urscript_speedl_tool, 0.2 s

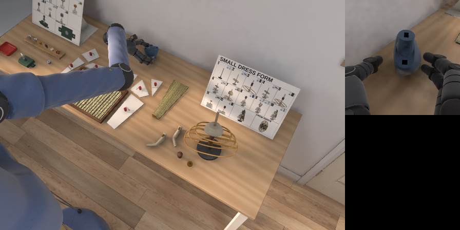R -137 1288 1238, 82 57 10, 12 0 -99, 90, tips 0 -57 177, 15 56 178, -15 56 178. Base. Camera 2087, 0 85 53, 100 0 0

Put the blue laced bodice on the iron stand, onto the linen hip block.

speedl(in_tool([0.000, 0.001, 0.014, 0.00, 0.00, 0.00]), a=5)
rq_move(104)
set_thumb([0.000, 0.000, 0.000])
set_index([0.000, 0.000, 0.000])
set_middle([0.000, 0.000, 0.000])
set_base([0.000, 0.000, 0.00])
